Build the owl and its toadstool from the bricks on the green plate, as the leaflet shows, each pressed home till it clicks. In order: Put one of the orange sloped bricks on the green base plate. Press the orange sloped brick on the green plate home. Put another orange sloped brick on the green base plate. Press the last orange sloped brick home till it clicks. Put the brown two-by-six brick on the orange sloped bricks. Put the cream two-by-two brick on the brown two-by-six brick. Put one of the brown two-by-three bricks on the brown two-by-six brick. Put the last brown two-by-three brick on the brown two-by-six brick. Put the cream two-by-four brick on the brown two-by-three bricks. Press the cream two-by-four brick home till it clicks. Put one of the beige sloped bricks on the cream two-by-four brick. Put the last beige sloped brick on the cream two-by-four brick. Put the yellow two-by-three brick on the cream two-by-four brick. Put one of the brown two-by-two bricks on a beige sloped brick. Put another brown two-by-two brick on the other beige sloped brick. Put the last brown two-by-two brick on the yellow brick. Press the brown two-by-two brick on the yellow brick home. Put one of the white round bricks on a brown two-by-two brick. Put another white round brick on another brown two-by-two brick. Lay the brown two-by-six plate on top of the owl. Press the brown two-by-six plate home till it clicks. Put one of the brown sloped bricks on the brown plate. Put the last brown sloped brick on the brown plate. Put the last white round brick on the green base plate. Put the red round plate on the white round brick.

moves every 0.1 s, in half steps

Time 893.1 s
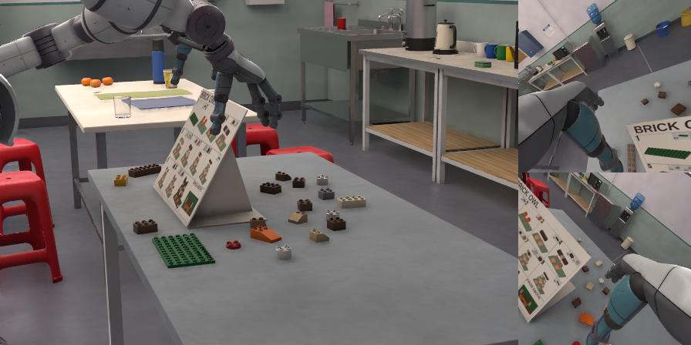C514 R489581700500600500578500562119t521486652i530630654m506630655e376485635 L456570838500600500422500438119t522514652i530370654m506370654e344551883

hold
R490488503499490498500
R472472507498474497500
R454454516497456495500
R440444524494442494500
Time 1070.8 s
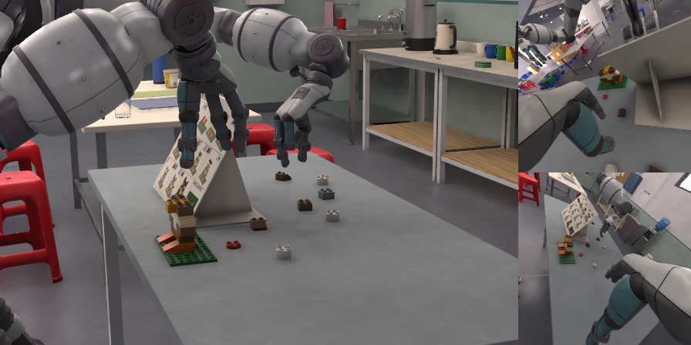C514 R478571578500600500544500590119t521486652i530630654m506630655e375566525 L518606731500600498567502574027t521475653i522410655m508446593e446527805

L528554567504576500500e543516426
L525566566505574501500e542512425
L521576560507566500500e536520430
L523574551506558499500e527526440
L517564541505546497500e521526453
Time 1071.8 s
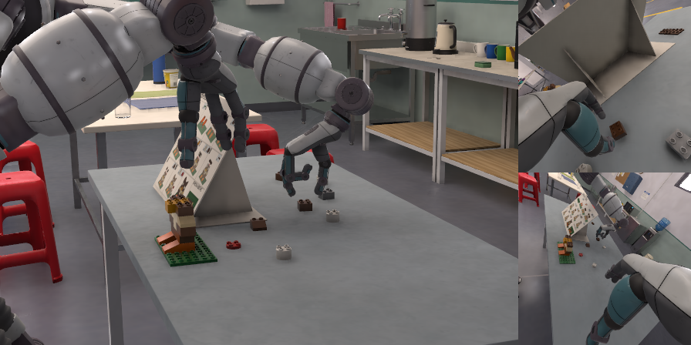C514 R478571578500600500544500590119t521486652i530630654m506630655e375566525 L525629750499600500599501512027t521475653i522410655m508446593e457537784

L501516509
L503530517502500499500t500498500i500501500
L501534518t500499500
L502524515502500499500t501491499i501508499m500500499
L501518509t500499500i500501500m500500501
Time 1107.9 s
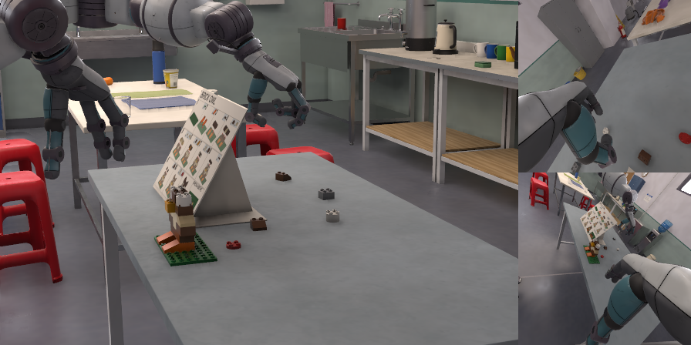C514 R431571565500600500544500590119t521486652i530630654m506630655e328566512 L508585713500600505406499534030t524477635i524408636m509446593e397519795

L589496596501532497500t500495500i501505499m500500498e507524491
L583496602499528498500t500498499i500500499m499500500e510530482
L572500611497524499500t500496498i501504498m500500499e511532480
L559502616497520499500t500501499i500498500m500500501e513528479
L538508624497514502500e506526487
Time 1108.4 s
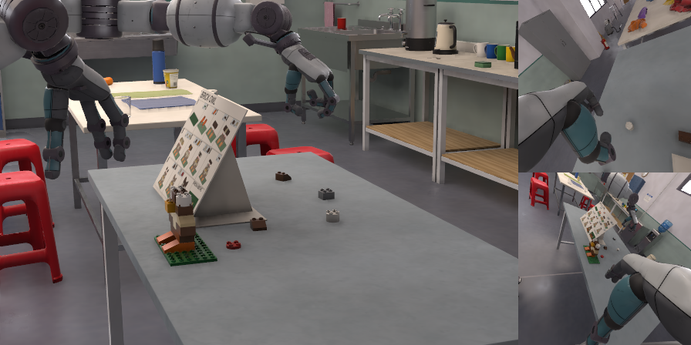C514 R431571565500600500544500590119t521486652i530630654m506630655e328566512 L529585744501600502418500557025t524473633i525410635m509446592e400526790

L518508629497510502500e500520500
L493510630497506502500e484514521
L470514627498504504500e471514538
L451520622498504504500e458516555
L437528614498506504500e450520562
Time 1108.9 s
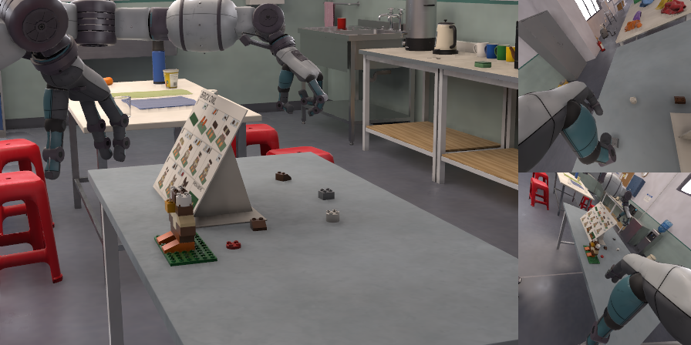C514 R431571565500600500544500590119t521486652i530630654m506630655e328567512 L525588774499600499421500561027t524474633i525409635m509446593e395531797

L429528609497510502500e442520564
L423530601497514502500e440520561
L416538594499518503500e441524558
L414538590499520503500e443522552
L412542587499524503500e445522544
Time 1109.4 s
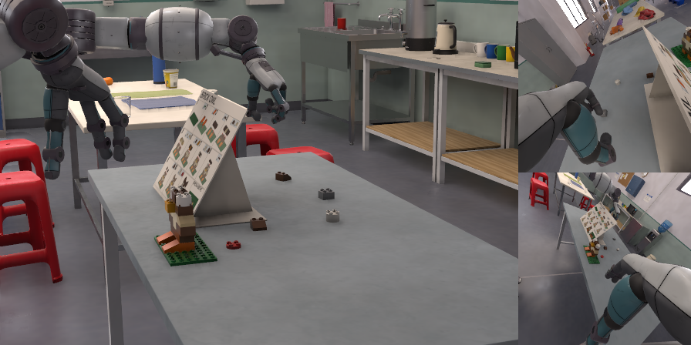C514 R431571565500600500544500590119t521486652i530630654m506630655e328567512 L501598803497600497432500573027t524474633i525409635m509446593e379537813

L411546582501526502500e446522539
L409550579500528500500e449522535
L411552578500528500500e453522530
L410556576500528500500e457522525
L410562572501530502500e461524521
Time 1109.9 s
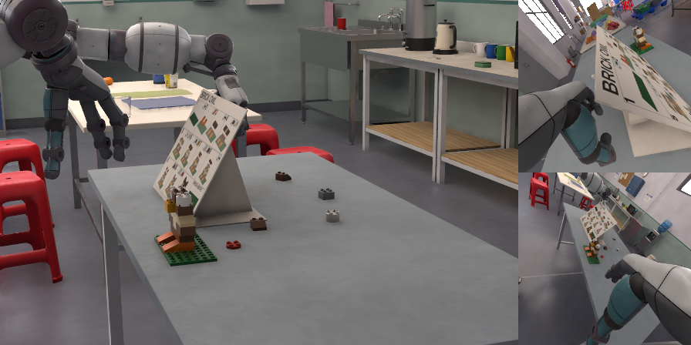C514 R431571565500600500544500590119t521486652i530630654m506630655e328566512 L479610821498600499450500587027t524474633i525409635m509446593e364543823

L412564571501530502500e465522516
L414568567500530500500e470524513
L419566564502528499500e475522508
L427566557502526499500e483522503
L441556546500520500500
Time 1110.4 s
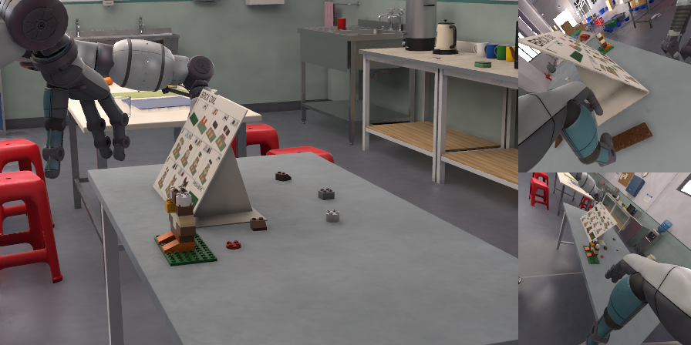C514 R431571565500600500544500590119t521486652i530630654m506630655e328566512 L456629840500600500476500597027t524474633i525409635m509446593e355549826

L456546533501514502500
L478524518501508502500
hold
hold
hold
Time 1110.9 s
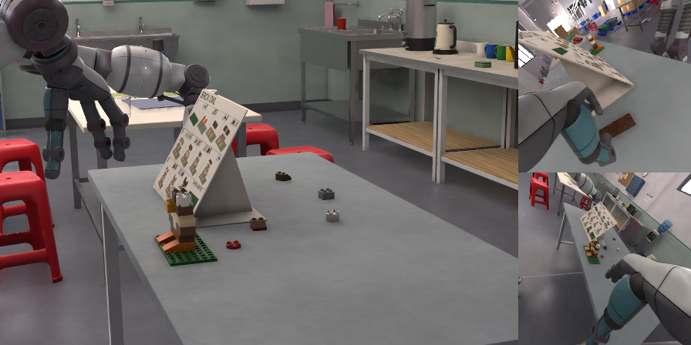C514 R431571565500600500544500590119t521486652i530630654m506630655e328566512 L451633843500600500481500598027t524474633i525409635m509446593e355551826

L494520497
L486540496
L485546497
L490536499502500499500t500499500i500502500
L493526500t500497499i500502499m500500499
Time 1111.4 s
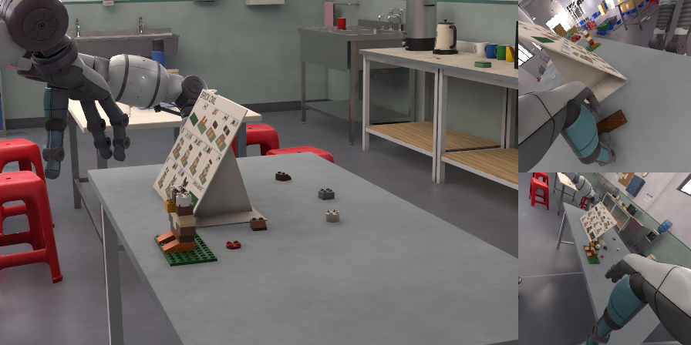C514 R431571566500600500544500590119t521486652i530630654m506630655e328566512 L448642843500600500481500598026t524474633i525410635m509446593e353555825

L497516499t500499500i500501500m500500501
L500508500m500500501
L500508500t500499500i500501500
Lt500495500i500505500
L498506501t500492500i501508501
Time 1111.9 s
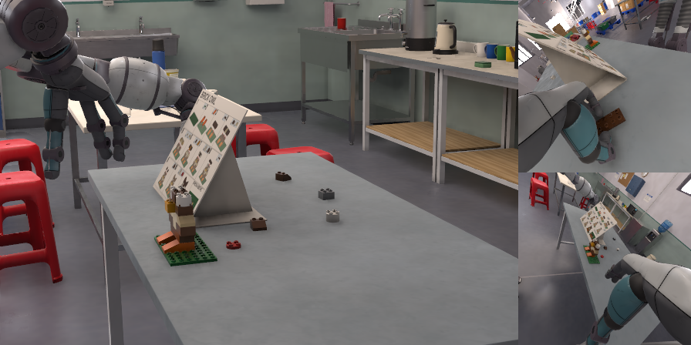C514 R431571565500600500544500590119t521486652i530630654m506630655e328566512 L448644843500600500481500598020t524470633i525414634m509446593e354556824

Lt500490500i501510501
Lt500498499i500502500m500500498
Lt501497498i501503498m500500496
Lt500499498i500501498
Lt500499500i500502500m500500497
Lt500498500
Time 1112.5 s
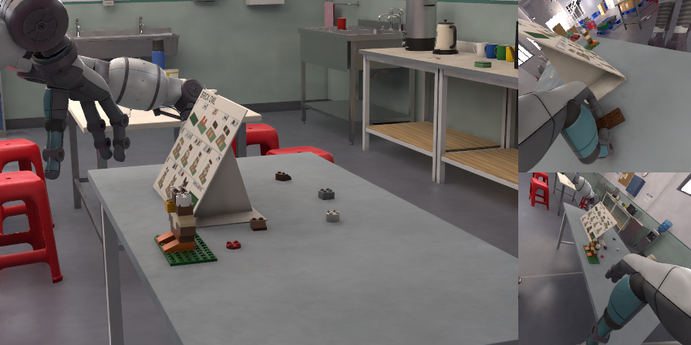C514 R431571565500600500544500590119t521486652i530630654m506630655e328566512 L448644843500600500481500598013t524465632i526418634m509446590e353557824

hold
hold
L501498502t500497500i500503500
L501492502
L500486500
L500484500t501496499i501504499
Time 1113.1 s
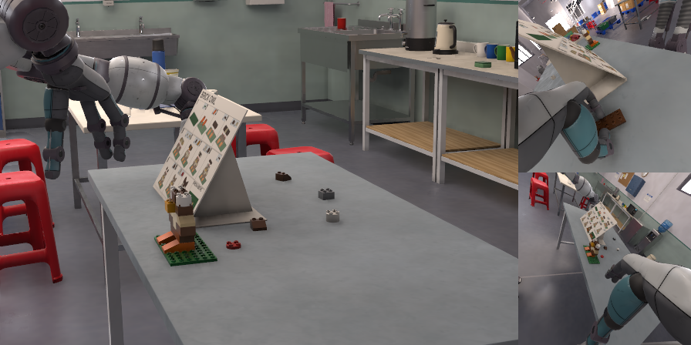C514 R431571565500600500544500590119t521486652i530630654m506630655e328566512 L448643843500600501481499598013t524465633i526419635m509446588e353556825

L500488500m500500499
Lt501495498i501505498
Lt500494498m500500499
Lt500493498i500506498m500500499
L500494500t500493497i501507497m500500499
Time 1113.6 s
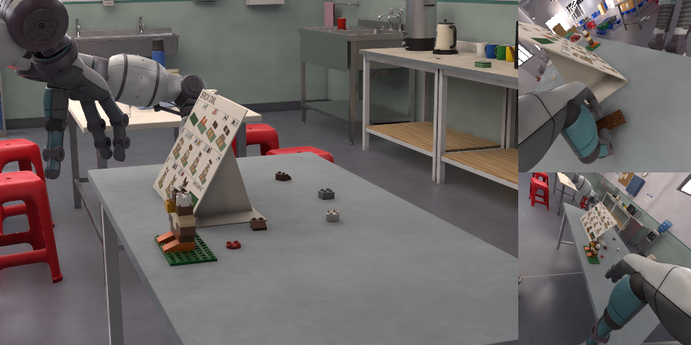C514 R431571565500600500544500590119t521486652i530630654m506630655e328566512 L448641843500600501481499598013t524465634i526419635m509445587e352555825

L494468501e484478516
L483440503499502498500t501491497i501508497m500500498e462462529
L455416503500504496500
L430406499500504496500
L410408488500506496500t501490496i502510496m500500499
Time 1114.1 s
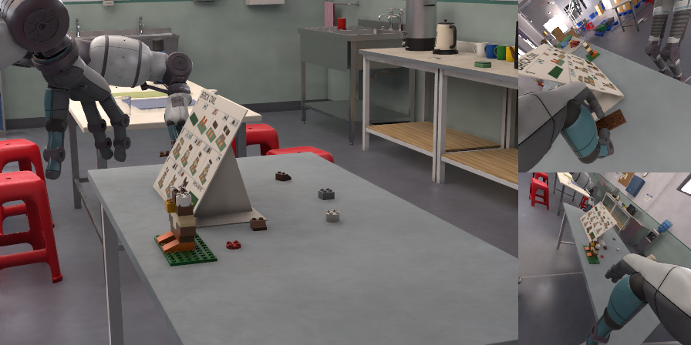C514 R431571565500600500544500590119t521486652i530630654m506630655e328566512 L440625843502600502483499599012t524465634i526419635m509445585e337546834

L400418473498508497500t501489496m500500498
L401432449498508497500t501489495i502511495e379452534
L410440425496508498500t501488495e391454524
L424452403497508499500i502512495m500500499e411462515
L440460389497506502500t501487495
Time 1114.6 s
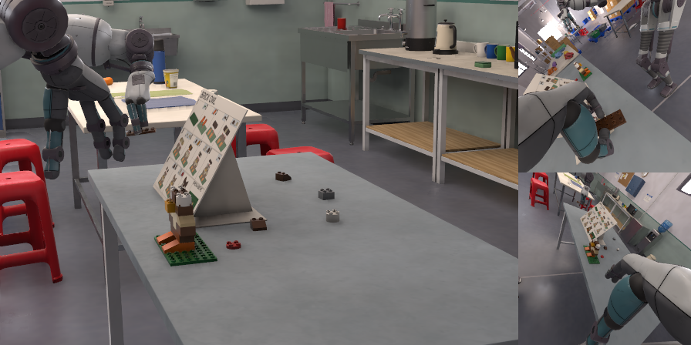C514 R431571565500600500544500590119t521486652i530630654m506630655e328566512 L415606824506600502490498600012t524465634i526419635m509445583e307534842

L455466380497504502500
L467472373498502504500t502486494i502513494m500499498
L479476369
L486478366496500505500t502484493i502514493m500499498
L493482365496496505500e521502500
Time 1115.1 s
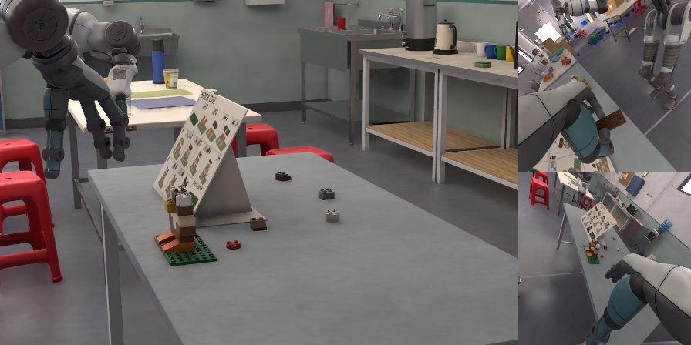C514 R431571565500600500544500590119t521486652i530630654m506630655e328566512 L408599791503600502491499600013t524465634i526419635m509444580e301532843

L497484365496494505500i503515493m500500498e530506499
L502486365497492502500i503515493e542510496
L508490363497488502500
L513490365498484504500
L519492366498482504500
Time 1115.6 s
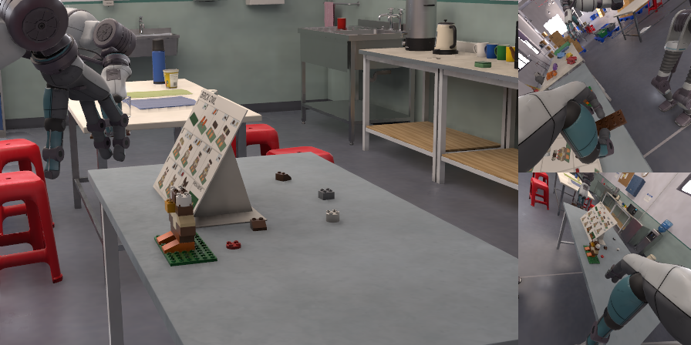C514 R431571565500600500544500590119t521486652i530630654m506630655e328566512 L409596755499600501481499598013t524465634i527419635m509444579e313535842

L526496366497476502500e579522484
L530500369497470502500e585522478
L535500370497466499500e589524473
L542504373497460499500e595530468
L548506381497452499500
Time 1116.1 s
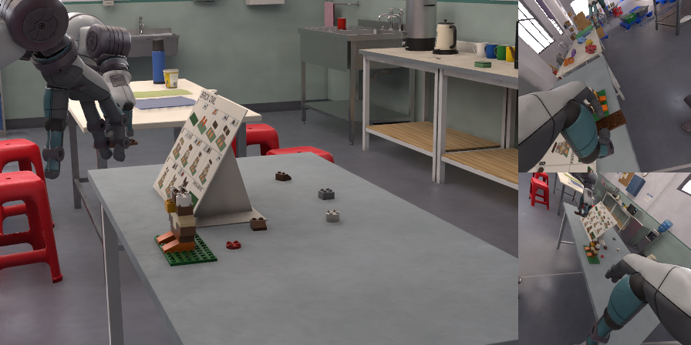C514 R431571565500600500544500590119t521486652i530630654m506630655e328566512 L418596722496600500452498588013t524465634i527419635m509444579e337542836

L555510389499444498500
L560514397500438496500
L564516404500434496500
L568518414500430496500
L570520422500428496500e602560405
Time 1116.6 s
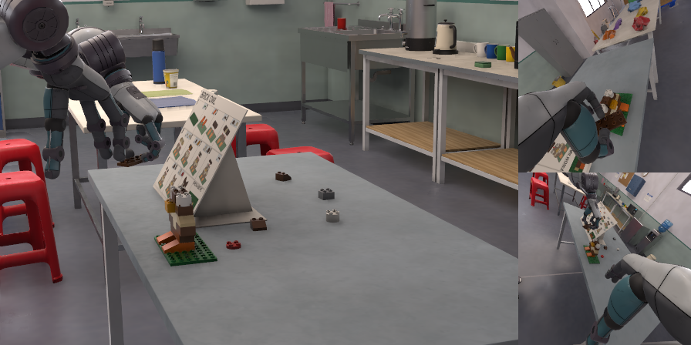C514 R431571565500600500544500590119t521486652i530630654m506630655e328566512 L435600698497600498411498546013t524465634i527419635m509444579e364555819

L572524430501424495500e600558395
L574526436504424495500e594556384
L570528445504426495500e583550381
L562530456505434497500e570542389
L547530470503448498500e551534412
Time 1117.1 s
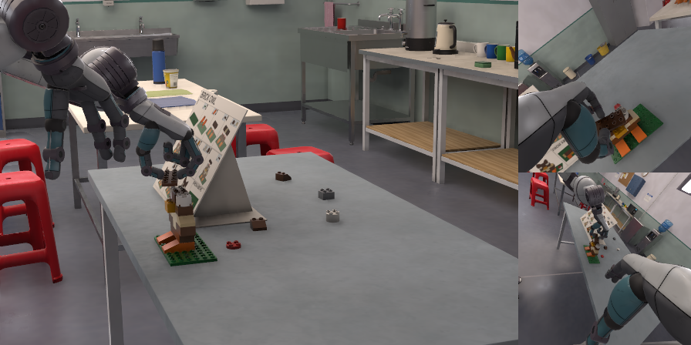C514 R431571565500600500544500590119t521486652i530630654m506630655e328566512 L452607684499600499401499484013t524465634i527419635m509444579e386568791

L534524480503464498500
L517516490503482498500
hold
L500502500
hold
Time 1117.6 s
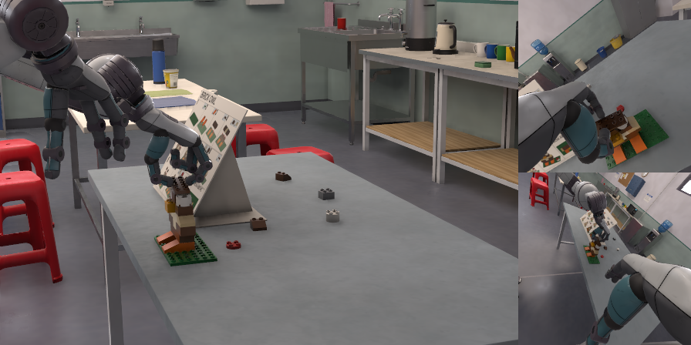C514 R431571565500600500544500590119t521486652i530630654m506630655e328566512 L455610682500600500404500473013t524465634i527419635m509444579e391571783

L500502500499498498500
L504504502493492500500
L503506505487488501500t502484493i501514493
L503510505488492500500
L499512503
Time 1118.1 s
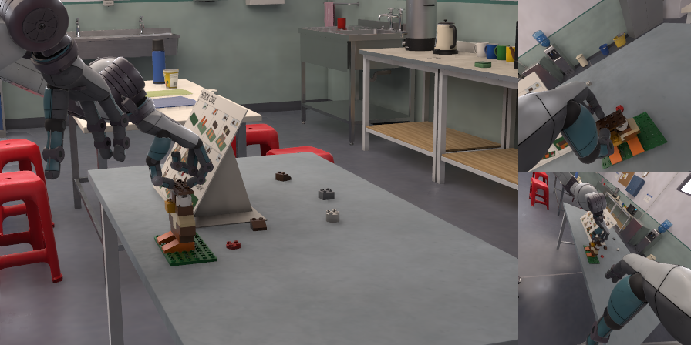C514 R431571565500600500544500590119t521486652i530630654m506630655e328567512 L456612683500600493406498467013t524465634i526419635m509444579e388575784

L497508499
L498504497
L503506498
L505506501
L503506505
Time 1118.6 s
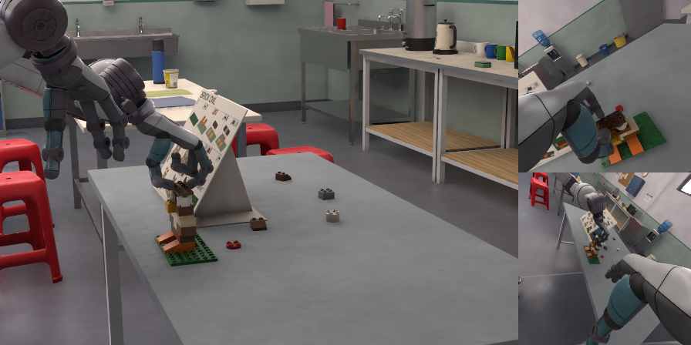C514 R431571565500600500544500590119t521486652i530630654m506630655e328566512 L456612683500600493406498467013t525465634i526419635m509444579e388575784

L500506507t503482492i503516493
L498508504t502480491i503517492
L500510500t502480491
L499520498i503518491
L500530500
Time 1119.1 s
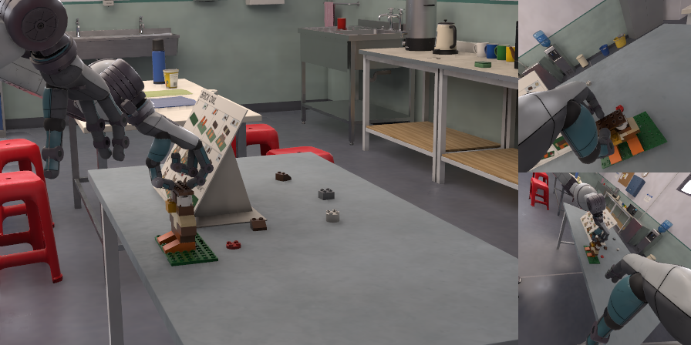C514 R430571565500600500544500590119t521486652i530630654m506630655e328566512 L456612683501600493406499467013t525465634i526419635m509444579e387575784

L500530500t501480491
L500526500
hold
hold
L500516500e500498500
L500508500e503494501
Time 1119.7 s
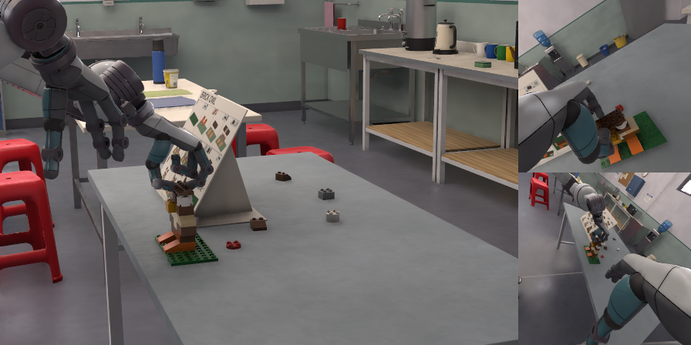C514 R430571565500600500544500590119t521486652i530630654m506630655e328566512 L456613683501600493406499467013t525465633i526419635m509444579e387576784

L500500500
L500494500
L500492500
hold
hold
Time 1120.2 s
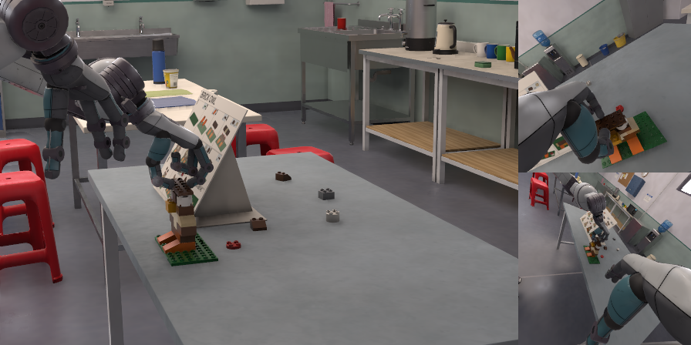C514 R431571565500600500544500590119t521486652i530630654m506630655e328566512 L456611683500600493406498467013t524465634i526419635m509444579e388575784

hold
L503502501491504501500t502482491i503517492
L503502501484506500500
L502506503
L498508501496502500500t502482492i503516493
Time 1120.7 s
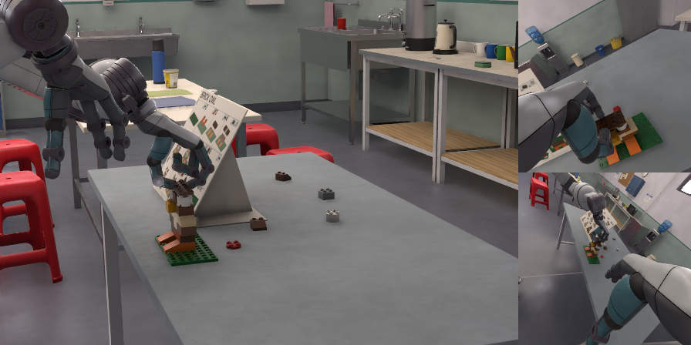C514 R431571566500600500544500590119t521486652i530630654m506630655e328566512 L456612683500599486405496470013t524465634i526419635m509444579e385576787

L501506497
L501504495
L503504501
L501504506
L497504506
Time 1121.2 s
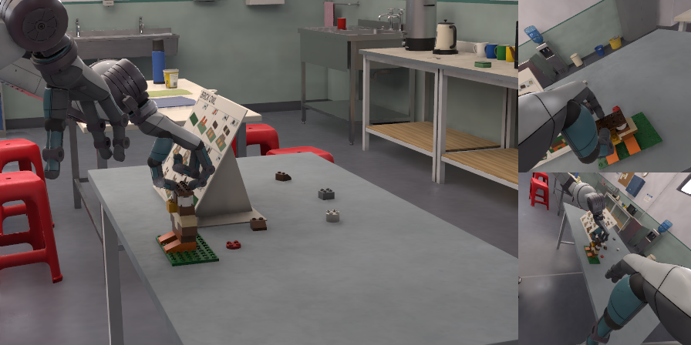C514 R431571565500600500544500590119t521486652i530630654m506630655e328566512 L457612683500599486405496470013t524465634i526419635m509444579e384576787

L494506501i503517492
Lt502481491i503518492
L501510497t502480491
L502518499
L502528499
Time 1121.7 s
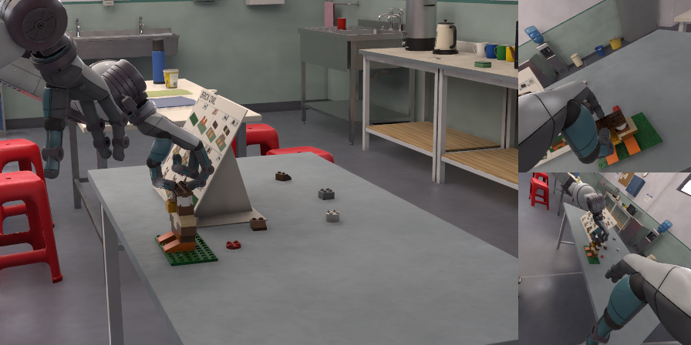C514 R430571565500600500544500590119t521486652i530630654m506630655e328566512 L456613683500599485405496470013t524465633i526419635m509444579e384577787

L500528500e496504500
L500528500
hold
hold
L502514499t501485495i502513496
L502510499t501495499i501505499
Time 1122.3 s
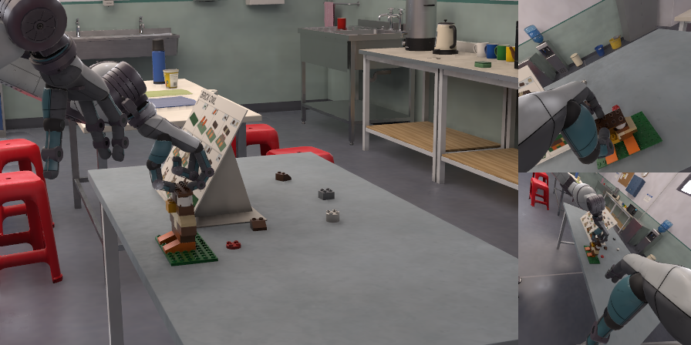C514 R430571565500600500544500590119t521486652i530630654m506630655e328566512 L456614683500599485405496470012t524465633i526420633m509444579e384577788

L500508500t500500499i500501500
L500504500t500501500i500499500
Lt500501500
L500502500t500502500i500499500
Lt500504501i500497500
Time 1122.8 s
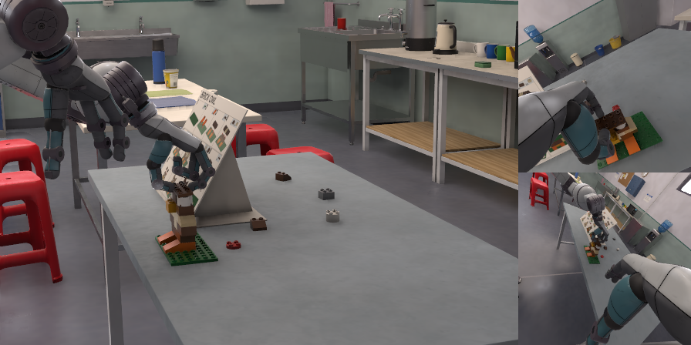C514 R431571565500600500544500590119t521486652i530630654m506630655e328566512 L456614683500599486405495470015t524467632i526418633m509444579e384577787

L499500498t500508501i499492501m500501504
Lt500510502i498488502m500500507
Lt500508503i498491504m500500507
Lm500500508
Lm500501506
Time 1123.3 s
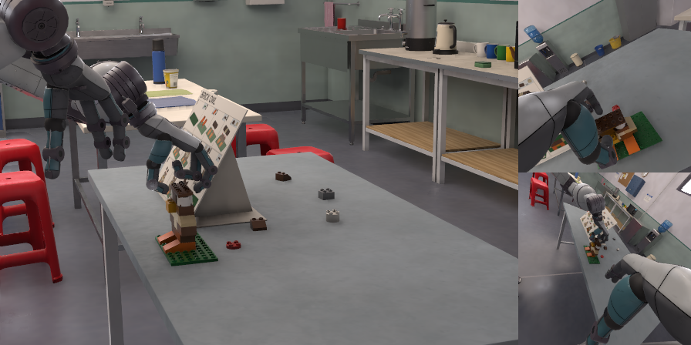C514 R431571565500600500544500590119t521486652i530630654m506630655e328566512 L456614683500599486405496470032t524478636i524406638m509445589e384577787

Lm500501505
Lm500500503
hold
hold
L500494500
L500486500
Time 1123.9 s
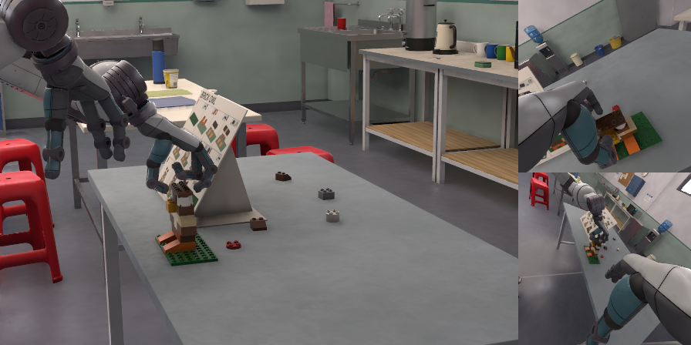C514 R431571565500600500544500590119t521486652i530630654m506630655e328566512 L456613683500599486405496470032t524478636i524406638m509445593e384577787

L500480500
L503478501502500499500
L517482502510500497500
L533488504517500493500e531472482
L540494504523500491500
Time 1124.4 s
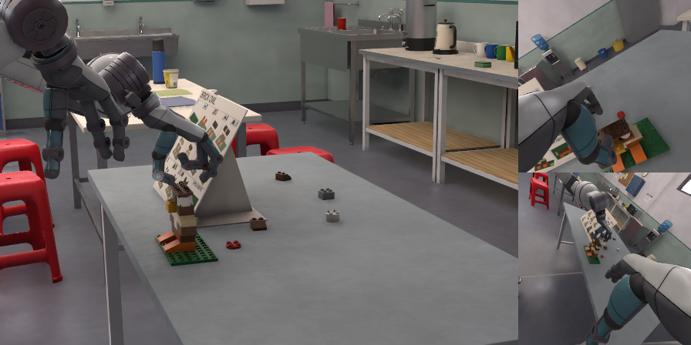C514 R431571565500600500544500590119t521486652i530630654m506630655e328566512 L461608684503600494405501470032t524478636i524406638m509445593e388573785

L537498504523500491500
L523506503513500495500
L508518502
L498526501
L498536501t500500501
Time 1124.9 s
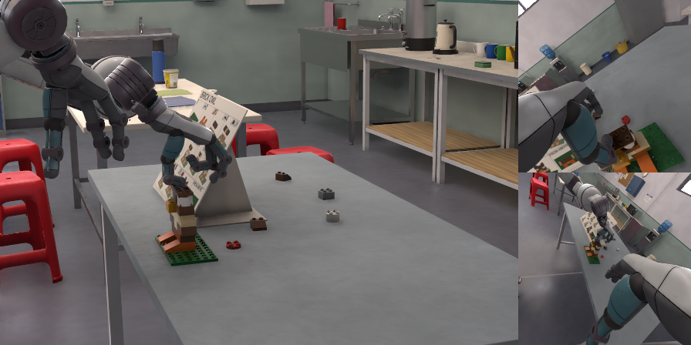C514 R430571565500600500544500590119t521486652i530630654m506630655e328566512 L465610684506600502405507471031t524477635i524406638m509445593e392570782

L501548502
L502552503t499503503e489516502
L503552505t500505505
Lt501507507
L502546503t501508508
